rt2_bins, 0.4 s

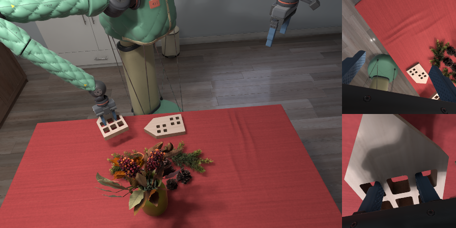R 283 -584 109, 24 -8 -97, 30 95 0, 50. L 856 -92 585, 0 0 -100, 0 -100 0, 110. Camera 1110 -956 1049, -48 49 -73, 75 66 -5

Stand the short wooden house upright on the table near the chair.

0 128 128 131 128 128 128 163 128 128 132 128 128 128 0
